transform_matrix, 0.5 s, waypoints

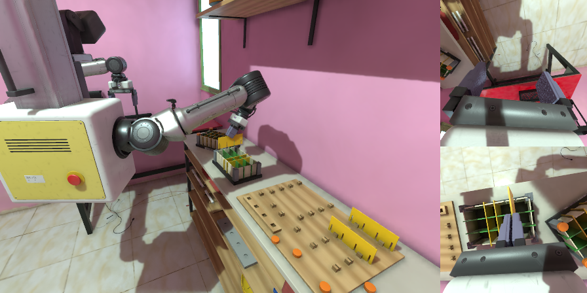R 423 -506 174, -25 51 -82, 90 43 -1, 2. L 448 12 336, 0 0 -100, 0 100 0, 94. Base. Camera -563 -456 557, 91 0 -41, 0 -100 -1
right matrix: -0.353 0.901 -0.252 0.423 0.740 0.434 0.514 -0.506 0.573 -0.005 -0.820 0.174; gripper: 0.002
left matrix: -1.000 0.000 -0.001 0.448 0.000 1.000 0.000 0.012 0.001 0.000 -1.000 0.336; gripper: 0.094
base: 0.000 0.000 0.000

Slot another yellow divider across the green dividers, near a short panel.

right matrix: -0.354 0.902 -0.246 0.427 0.741 0.431 0.515 -0.504 0.571 0.000 -0.821 0.158; gripper: 0.000
left matrix: -1.000 0.000 0.000 0.448 0.000 1.000 0.000 0.012 0.000 0.000 -1.000 0.336
base: 0.001 0.000 0.000
